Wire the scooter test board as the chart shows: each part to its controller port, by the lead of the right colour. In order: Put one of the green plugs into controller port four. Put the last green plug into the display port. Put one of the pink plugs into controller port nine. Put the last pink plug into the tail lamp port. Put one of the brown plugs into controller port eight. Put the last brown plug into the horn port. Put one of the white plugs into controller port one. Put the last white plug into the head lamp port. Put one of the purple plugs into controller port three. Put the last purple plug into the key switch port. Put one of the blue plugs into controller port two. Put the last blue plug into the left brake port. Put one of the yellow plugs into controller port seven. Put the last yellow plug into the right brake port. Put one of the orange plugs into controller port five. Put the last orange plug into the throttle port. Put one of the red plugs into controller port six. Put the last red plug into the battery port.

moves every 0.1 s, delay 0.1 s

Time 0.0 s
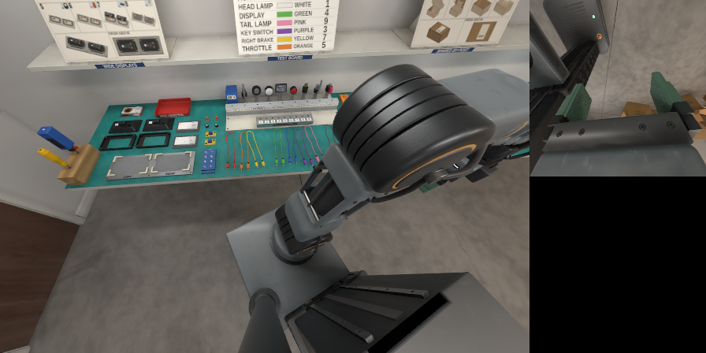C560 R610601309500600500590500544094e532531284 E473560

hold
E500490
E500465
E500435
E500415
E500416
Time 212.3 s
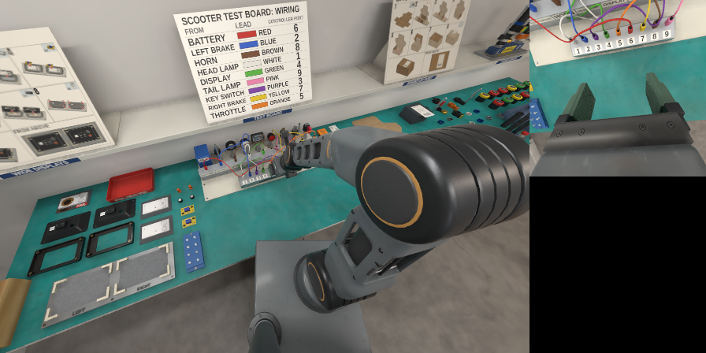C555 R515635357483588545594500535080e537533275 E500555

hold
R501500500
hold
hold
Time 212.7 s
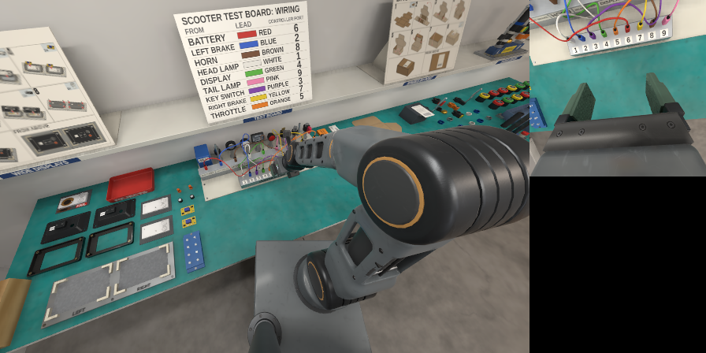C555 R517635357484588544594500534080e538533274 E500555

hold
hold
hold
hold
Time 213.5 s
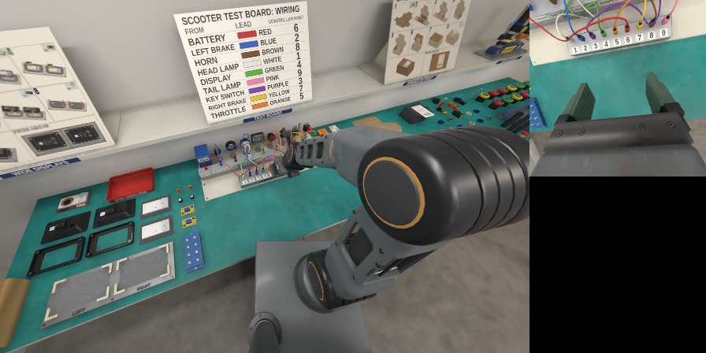C555 R517635357484588544594500534080e538533274 E500555

done
